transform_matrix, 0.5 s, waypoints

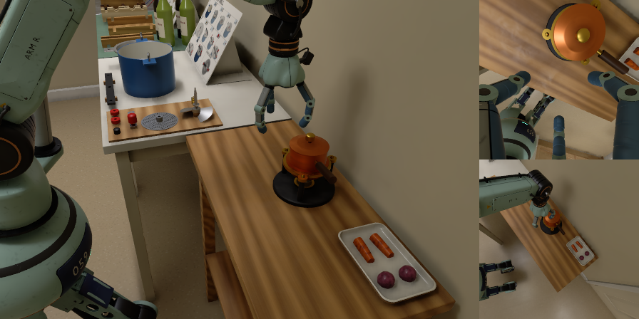R 459 223 217, 1 0 -100, 37 -93 0, 90, tips 0 -53 147, 45 27 147, -46 26 146. Camera 438 -534 626, -7 82 -57, 100 9 1
matrix: 0.929 0.369 0.010 0.459 0.369 -0.929 -0.001 0.223 0.009 0.005 -1.000 0.217; gripper: 0.090; thumb: 0.000 -0.053 0.147; index: 0.045 0.027 0.147; middle: -0.046 0.026 0.146

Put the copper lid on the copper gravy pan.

matrix: 0.930 0.368 0.001 0.438 0.368 -0.930 -0.004 0.214 0.000 0.004 -1.000 0.224; index: 0.045 0.026 0.147; middle: -0.046 0.027 0.147
